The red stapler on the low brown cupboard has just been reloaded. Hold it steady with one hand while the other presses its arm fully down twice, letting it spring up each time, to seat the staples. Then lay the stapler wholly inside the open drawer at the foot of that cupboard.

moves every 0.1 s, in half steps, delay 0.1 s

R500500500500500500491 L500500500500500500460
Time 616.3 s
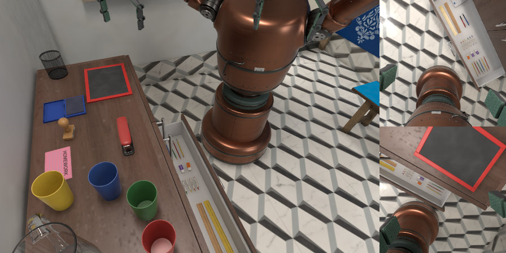C548 R441599468500600500408500540138e445566552 L568576410500600500408500540138e651534426

R503502488500496500500 L489506496496504502460
R504508470500492500483 L470514487492508509460
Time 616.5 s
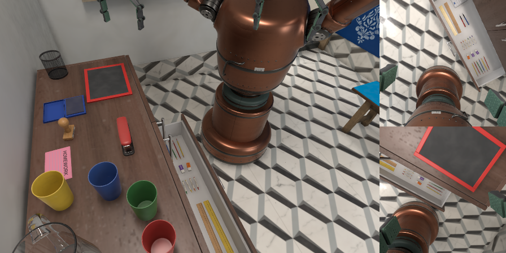C548 R441599468500600500408500540134e445566552 L568577409500600499408500540132e651534426

R505518440500484500500 L446528477483516518460
R508526412500476500485e504472430 L423540466476522525460
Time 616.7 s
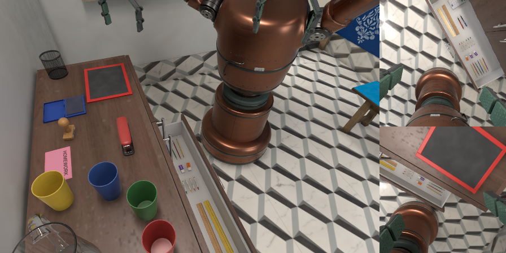C548 R441600465500600500407500537121e446564549 L565578408496600496410498543116e650534425

R510532392500470500500e507468414 L407546461471526529460
R511534383500468500486e510468404 L397550458470528531460
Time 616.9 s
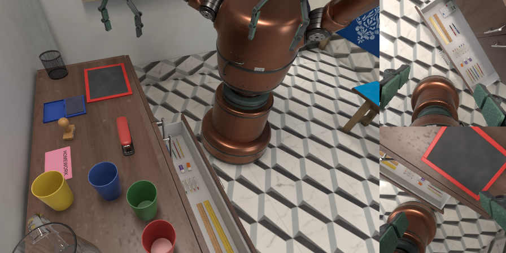C548 R442604455500600501404500528111e446562542 L556583404486598488414495551093e650535424

R512536382498468499500e515468400 L393550458469528533460
R512536382497468501487 L393552458468530535460
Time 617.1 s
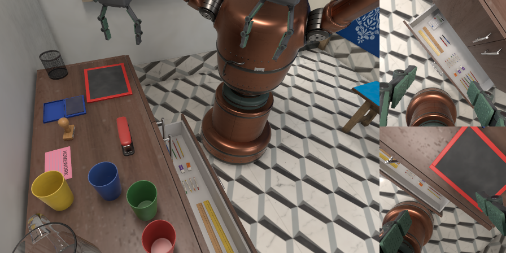C548 R443606448500600501402500522104e447559534 L549586402480596483418493556079e649537422

R513536380497466501500 L393552458468530535460
R511536379497466501487 L393552458468530535460e488528472
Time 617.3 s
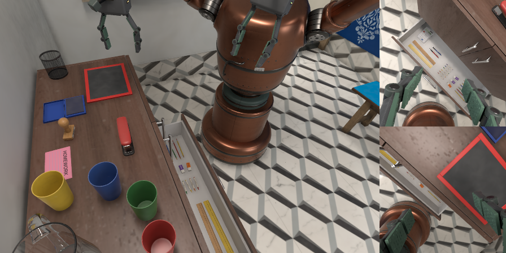C548 R444608438500600501401500513096e448557526 L541590398470592477423491563061e648539420

R511536379497466501500 L393550458468530535460e486528473
R510538381497468501486 L393552458468530535460e484530472
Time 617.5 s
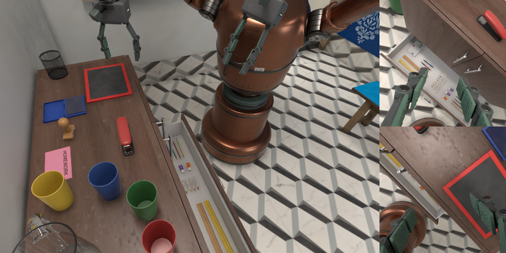C548 R445612426500600501400500501086e450556517 L530595394457586471431490572039e646541418

R510538381497468501500 L393552458468530535460
R510540381497468501486 L391554457468530535466
